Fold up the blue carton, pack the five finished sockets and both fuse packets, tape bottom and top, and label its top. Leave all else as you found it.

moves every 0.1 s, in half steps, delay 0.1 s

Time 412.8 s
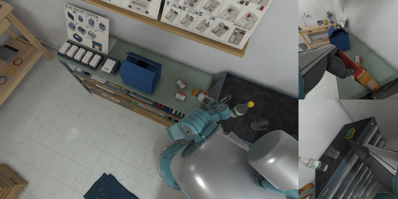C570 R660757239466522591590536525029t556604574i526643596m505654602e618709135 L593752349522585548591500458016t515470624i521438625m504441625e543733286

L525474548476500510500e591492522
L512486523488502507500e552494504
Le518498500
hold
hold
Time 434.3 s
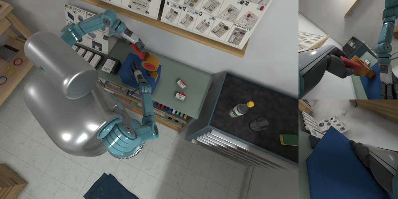C570 R480773393488590542475456586030t555604575i527644596m504654602e503726283 L485700398526596493413527542017t517469624i520437626m504438625e389692420

Lt497475491m501513495
L499510503
Rt501500500i501496505
R502514495t502500500 L494510506
R501510493m500493508 L483510511
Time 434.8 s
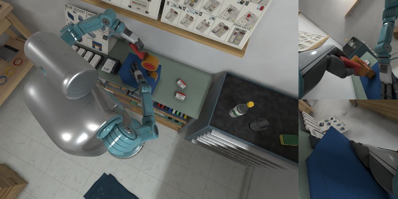C570 R480773393488590542475456586030t554604575i527644596m504654602e503726283 L485700398527596493413527542017t516469624i520437626m505438626e388692420

R498502492 L469512519
R497492490i501496504m500492508 L456514524
R498484488t501500500m500491508 L446514527
R499478485m500492507 L443514528
R502480470495496498500i500502498m501496504 L443514528
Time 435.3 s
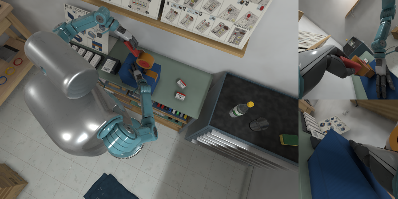C570 R479770390488591540474458587025t557603575i527640601m504648608e502727281 L475701403528596493414528542017t516469624i520437626m505438626e379690420

R508484448493492499500t501500500i499503496m501497502 L443516528502500508500
R516488428492490498500t499501500i499503497m500507493 L443516528501500506500
R519492417492488498500m500508492 L443516528
R520494414492488498500i500501499 L440516528501500506500
R521496416490488498500m500503497 L441516529
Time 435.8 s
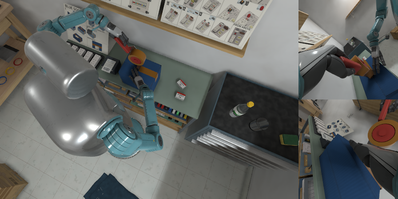C570 R482767374488593534467464587028t556604575i527643597m505651604e508726269 L461701410529595492414530541017t516469624i520437626m505438626e362683417

R529496444492488498500 L439518530501500506500
R542500489495490498500m500501499 L439520530500500504500
R552504529 L440520528499502503500e448410483
R553504549501496502500e525486548 L446520522499504503500t497476491e466362491
R550504555 L449520523499502503500e485354492
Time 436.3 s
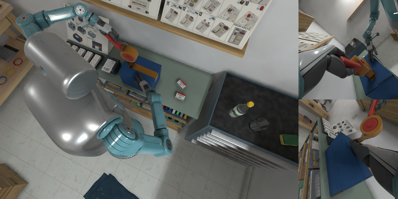C570 R492767368487595529460468586029t556604574i527643597m504653602e520719263 L448702417534594489416535541017t516469624i520437626m505438626e346668412

R545510551501498502500 L444518527500498504500
R536514542500498500500 L443516526500498504500
R522522524 L447516524502498504500
R507526510 L454516520502498504500e488484486
R501524502 L466514516502500504500
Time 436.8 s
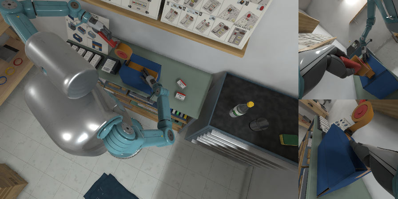C570 R501770378485595529458467585030t556604574i527643597m504654601e522717275 L437704422539591487418541540017t515469624i520436626m505437626e343646408

R500522500 L474512511
L484512508502500508500
R499514498m500496505
Ri500497504 L495510503
Rm500495506
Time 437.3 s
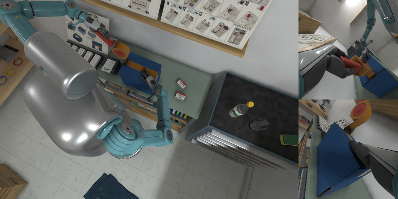C570 R501772378484594531459465584033t556604574i527646593m504657597e521718275 L433704424541590486419543540017t515469624i520437626m505437626e341645407

Ri500496505m500494507
R501510497i500495506m500493508 L497510504
R503512494i500495506m500493508 L501510502 B500500502
R509512491494500497500i500494506m500492509 L507510501502502508500 B500501505
R511512487494502497500i501494507 L512510501502504508500 B500502508
R514514484494504497500m500492509 L516510500502504508500 B499502510
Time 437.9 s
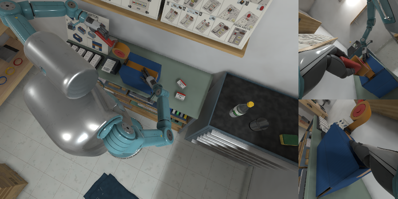C570 R501772378485593532458464584031t555604574i527645595m504655599e521718275 L433704424541590486419543539017t515469624i520437626m505437626e340646407

R516514480492504498500m500492509 L521510498505504509500 B499503512
R519514476492506498500m500491509 L528510497505506509500 B499504514
R523516474492506498500i500494506m501491509 L530510497502506508500 B499504516
R524516473492506498500m501491509 L531512499502506508500 B499504518
R527516470492506498500 L537510496504508507500 B499504519
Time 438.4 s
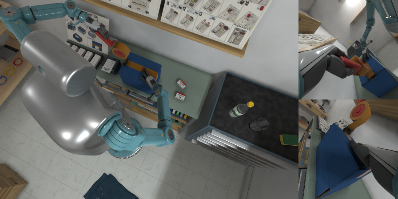C570 R501771378484593533459464584029t555604574i527643597m504654601e522717275 L433705424540590486418543539017t515469624i520437626m505437626e337655407

R529518466492508498500m501491509 L541510496504508507500t497477492m500514494 B499505521
R531516465491508496500 L543510495502508508500 B499505522
R531516465491508496500m501491510 L544510497502510508500 B499505523
R533516464491508496500i501496505 L547510495503510510500 B499505523
R533518464492508498500i501496505 L549510494505510509500 B499506523
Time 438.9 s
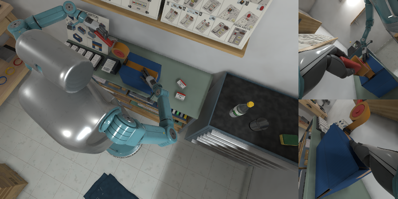C570 R501771379484593533459463583029t556604574i526643597m504653602e525716276 L432705424541590486419543539017t515469624i520437626m504438626e334673406

R532518467492508498500 L547510495504508507500 B499506523
R532516467491508496500i501496504 L546510498502508508500 B499506523
R529516466489506497500m501492508 L546510496502510508500 B499505522
R530518468489506497500i501497503m501492508 L546510496502510508500 B499505521
R529518469489506497500 L543510495504508507500 B499505521
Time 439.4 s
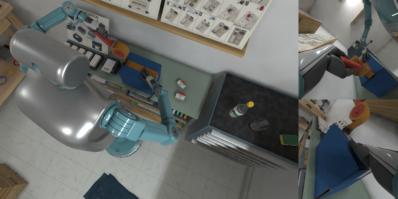C570 R501771379484593533459463583029t555604574i527643598m504653602e528713277 L431704424541590486418543539017t515469624i520437626m504438626e335683405

R525516471491506496500 L539512497505508509500 B499504519
R522516473491504496500 L536512499502506508500 B499504517
R521518475491504496500 L533510498502506508500 B499504515
R518518479m502492508 L529510498502506508500 B499503514
R513516482489502497500i501497503 L522510499 B499502512
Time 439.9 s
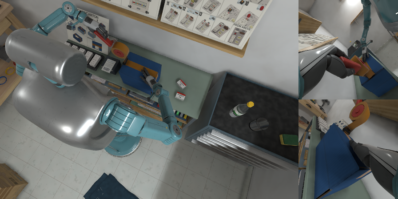C570 R501771379484593534459463583029t556604574i526643597m504653602e530710278 L431704424541590487418542539017t515469624i520437626m504438626e336687404

R509516484 L518510500502504508500 B500502509
R507518487491500496500 L514510501 B500502506
R504518491 L508512502 B500501504
Ri501498503
hold
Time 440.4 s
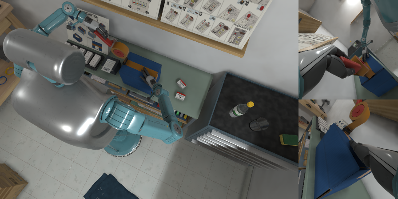C570 R501771379484593534459463583029t555604574i526643597m504653602e531709279 L431704424541590487418543538017t515469624i520437626m504438626e337688404

Rm503492508
Ri502498502
hold
Rm503491509
Ri502497503
hold
Ri501497503m503491510
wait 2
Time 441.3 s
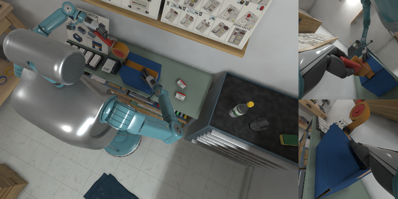C570 R501772379484593533459463583030t555604574i527644596m504654601e531709279 L431704424541590487418542538017t515469624i520437626m504438626e337688404

R501500502500500500500 L496500505497500495500
Rm503491509 L490502507493500488500
Rm502492508 L485506510490500481500t497475491
Ri499501499m500493507 L482510509489500474500
Ri499502498m500494506 L481510510487500468500
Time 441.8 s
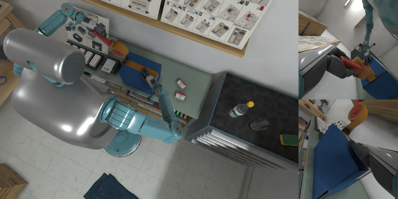C570 R501771380484592535460461583027t555604574i528641599m506650605e531709279 L429705425551584481424554535016t512471625i520440625m504439626e335691402

L479510511485500467500t502473490
R499508498m500493506 L479510511485500467500
Rm499494505 L479512511485498467500t509473491i500518491m500515493
Rm499495505 L475512513484498466500t512474491
Rm499497503 L466514516485500467500
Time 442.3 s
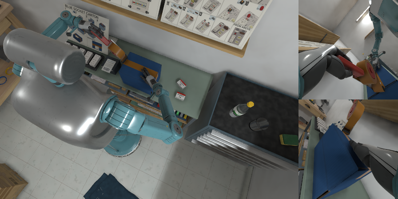C570 R501771380484592535459461583028t555604574i527643597m506650605e531709279 L425707427572563472442577526015t505470623i521443624m504437627e335700395

Rm499497503 L448522526487502471500t513473491i499516492
Rm499497502 L431530532489500474500e528530489
Rm499498502 L435528530490500478500e532528492
L452522521492500486500
Rm499496504 L476510510496502493500
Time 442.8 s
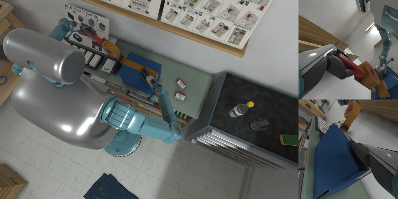C570 R501771380484592534459462583029t555604574i527643597m505652603e531709279 L411712434584543467461590518016t510471624i523442625m503438627e340707391

Rm499497503 Lt510473491
hold
Rm499497503
L500498500498500496500
hold
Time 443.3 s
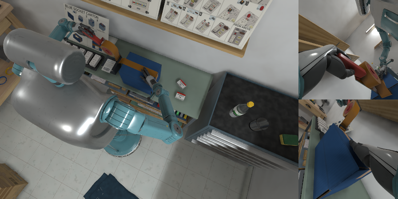C570 R501771380484593534459462583029t555604574i527643597m504652603e531709279 L409713434584542466462591518016t513471624i523441625m503439627e341707392

Rm500498503
R499506498 L509506500498500496500
R499510498 L530518500t508472490
R499512498 L538526495
L537526489
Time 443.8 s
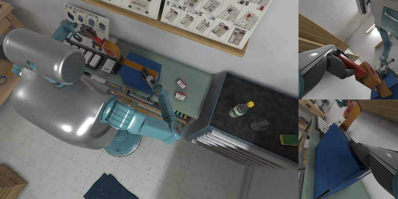C570 R501772380484592535459462583030t556604574i527644596m504654602e531709279 L413716434585541466463591517016t514471624i523441625m503439626e343708392

L528514485
R499508498m500497504 L522494486
L518482488t509471490
Rm501496504 L518480491
Rm501494506 L514484492
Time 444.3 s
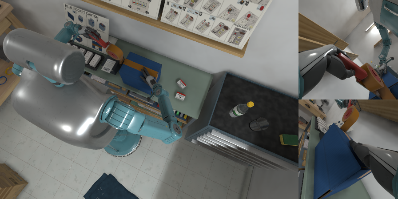C570 R501772380484592535460461583030t555604574i526644596m503654601e530709279 L418717432584543467461590518017t514474624i523443624m503440626e345710391

hold
Rm502496504 L504494498
hold
Ri501499502
L504498498
Rm503496504 L504506498t510468490
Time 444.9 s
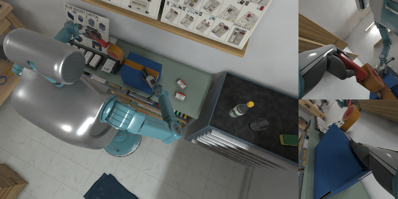C570 R501772380484592535460461583030t555604574i527644596m503654601e530709279 L419716431584543467461590518018t514475624i523443624m503441626e345710391

L506516499
L508526498
Rm503495505 L510532497
R500508496i500499501m503495506 L510530497
L508522498
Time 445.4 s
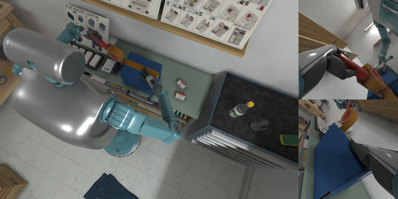C570 R501772380484592535460461583030t555604574i527644597m504653601e530709279 L420721431584543467461590518018t515475625i523443624m503442626e347711391

Ri500499500m503495506 L507512496
Ri500498501m503496505 L505504497
Ri500500499
Ri500500499
Ri500500498
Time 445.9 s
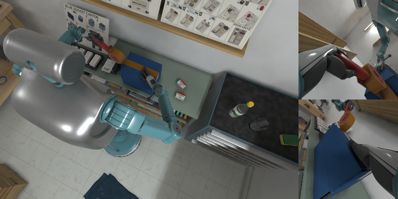C570 R501772380484592535460461583029t555604574i527643598m504653603e530709279 L420724432584543467461590518018t516476625i523444623m503442625e349712391

Ri500500498m503497503 L502496499
Ri500501497 L496496502496500493500
Ri500502496 L487494509498500496500
Ri500502495 L476492515500500500500
Ri500503494 L469488519502500504500
R498504496i500503493 L466486518504500507500t503468488m502509494e475476513
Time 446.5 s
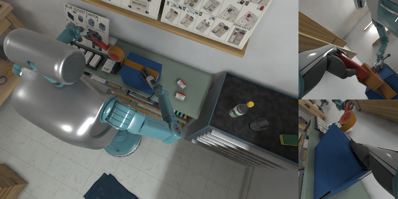C570 R501772380484592535460461583030t556604574i527645595m505654601e530709279 L417724434583546467459589519017t520475625i523442624m503443625e349711392

R498496496i499500500 L472476511506500515500e464474508
R500488496i500498503m502495505 L482464500509500520500
R500480496i500498504 L490454490511500526500t501468489m500507496
R501472497i500498504 L497446481512500527500
R504468495m499501499 L499446478512500527500
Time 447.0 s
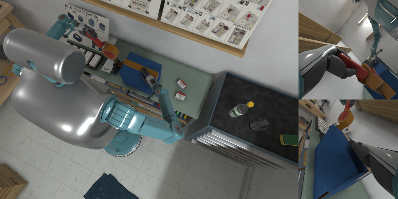C570 R501769379484593533459463583028t556604574i527645594m507650605e532708279 L412717435572563472442577526017t520474625i523442624m505443624e339704394

R507468492m498503497 L502448478511500526500
R516472475m498503497 L502460483509500520500
R531472456m499502498 L501470488507500512500
R544474442 L499484494503500505500
R551476434 L499492498501500502500t501468489
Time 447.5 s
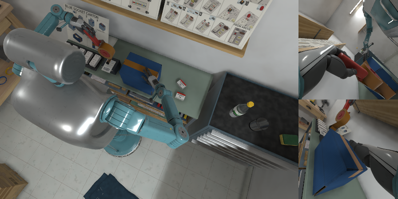C570 R506761373484593533459463583029t555604574i527643597m505653602e536701273 L412707431558579479428561533017t519474625i523442624m505442624e330696394

R546480441
R532486458
R519494476 L500498500
hold
R503500496
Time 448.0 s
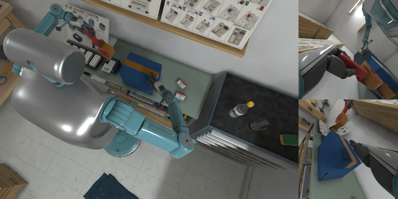C570 R514757361484593533459463583029t555604574i527643597m505653602e539691262 L412707430557579479428561533017t518474625i523442624m505442624e329695395

hold
hold
R491494487498504508500 L488492499500494500500t501468488
R480488472496512518500 L475486500499486503500
R466480453493522533500 L453478498497476506500e436462469
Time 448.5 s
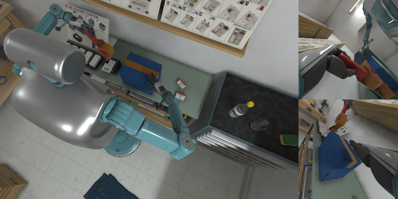C570 R513756360481593533462463585029t555604574i527643597m505653602e539690261 L410706431557580481426560531017t517474625i523442624m505441625e328695394

R455478440490530544500 L437472497496466509500
R454480443490534549500 L432468496496464509500
R461484453490534549500 L435468496496464509500e430446442
R465490460490534549500 L438468499496464509500e451478438
R468494465490534549500 L436468500496464509500e468510436
